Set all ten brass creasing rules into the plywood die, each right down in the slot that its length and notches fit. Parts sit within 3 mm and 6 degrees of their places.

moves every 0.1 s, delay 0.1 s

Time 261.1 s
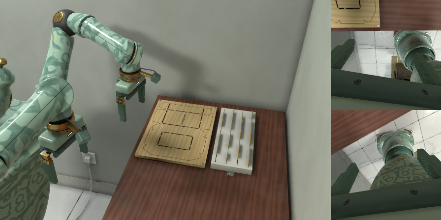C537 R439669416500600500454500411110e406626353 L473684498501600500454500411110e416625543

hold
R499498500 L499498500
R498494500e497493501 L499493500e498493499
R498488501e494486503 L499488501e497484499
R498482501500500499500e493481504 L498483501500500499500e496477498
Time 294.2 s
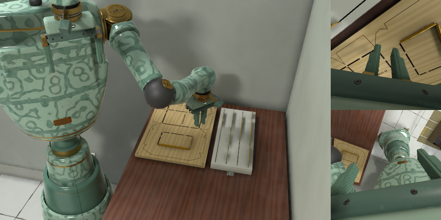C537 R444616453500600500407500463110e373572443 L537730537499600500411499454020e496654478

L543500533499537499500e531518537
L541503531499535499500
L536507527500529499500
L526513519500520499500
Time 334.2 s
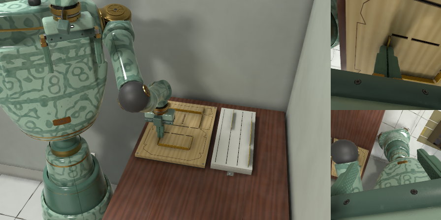C537 R443617452500600500407500463110e373572443 L495741530500600500597500478001e478651470

L501500501
hold
L501501501
L501501501
hold
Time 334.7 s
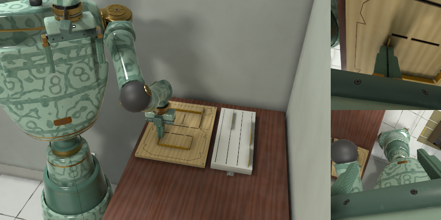C537 R444617452500600500407500463110e373572443 L495741530499600500597501478001e478651469

L500500500500500500500
hold
hold
hold
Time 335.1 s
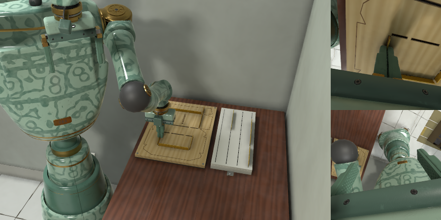C537 R444617453500600500407500463110e373572443 L495741530499600500597501477001e478651469

L500500500500500500513
hold
hold
hold
L500498501500500500506
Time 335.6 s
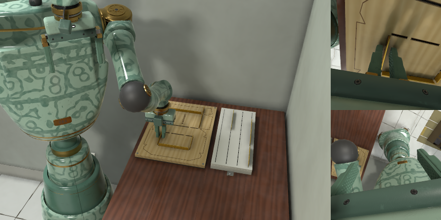C537 R444617453500600500407500463110e373572443 L495741530499600500597501477014e478651469

L501492501500500499500
L504486501
L512482502
L523481502
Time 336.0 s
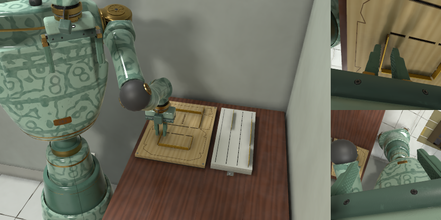C537 R444617453500600500407500463110e373572443 L496738530500600500597500477020e479649469

L538484503
L549488504
L554491506
L556493505
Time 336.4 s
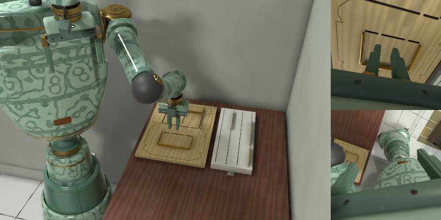C537 R444617452500600500407500463110e373572443 L511731531500600500597500477020e489643471

L556495505
L555497505e526502517
L555498505e525504519
L556498505e526503521
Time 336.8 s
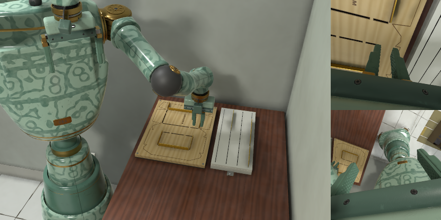C537 R444617453500600500407500463110e373572443 L535729534500600500597500477020e502642478

L556499505
L555500505
L555499504
L554500504
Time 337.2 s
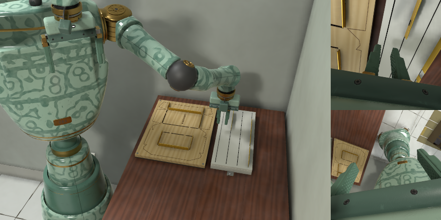C537 R444617453500600500407500463110e373572443 L560729536500600500597500477020e514643489

L551503504
L545507503
L533513502
L520517500
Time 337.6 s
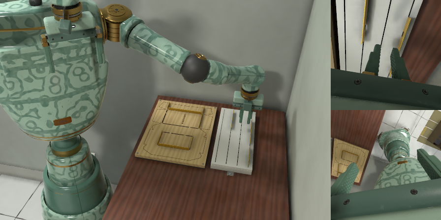C537 R444617453500600500407500463110e373572443 L582730538500600500597500477020e525646504

L509516499
L502513499
L499507499
hold
